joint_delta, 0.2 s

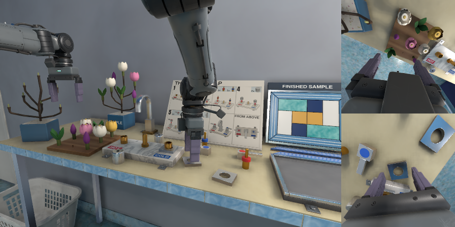R joints -19 6 10 87 -24 -68 -86, 277 -319 37, 0 0 -100, -98 -19 0, 72. L joints -6 1 -11 103 -2 -97 13, 390 172 196, 0 0 -100, 0 -100 0, 94. Torso joints 708. Base. Camera -267 -299 275, 98 9 -20, 9 -100 0

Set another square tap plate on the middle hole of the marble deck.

R512511482463515526500500
